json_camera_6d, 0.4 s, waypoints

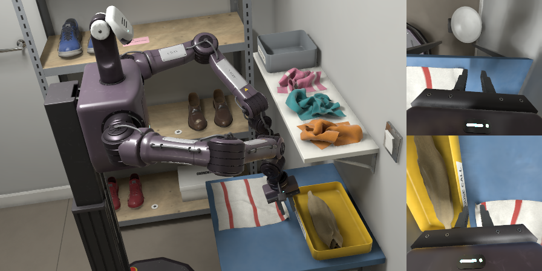R 287 250 1618, 33 76 56, -94 34 9, 26. L 272 110 1823, 33 76 56, 94 -34 -9, 30. Base. Camera 1207, -9 -82 -57
{"right": {"position": [0.287, 0.250, 1.618], "rotation": [0.119, 0.557, -0.822, -0.938, 0.335, 0.091], "gripper": 0.026}, "left": {"position": [0.272, 0.110, 1.823], "rotation": [-0.119, -0.559, 0.821, 0.937, -0.337, -0.094], "gripper": 0.030}, "base": [0.000, 0.000, 0.000]}

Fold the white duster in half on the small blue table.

{"right": {"position": [0.287, 0.249, 1.618], "rotation": [0.119, 0.557, -0.822, -0.939, 0.332, 0.089], "gripper": 0.026}, "left": {"position": [0.267, 0.112, 1.823], "rotation": [-0.107, -0.524, 0.845, 0.945, -0.317, -0.077], "gripper": 0.021}, "base": [0.000, -0.001, 0.000]}
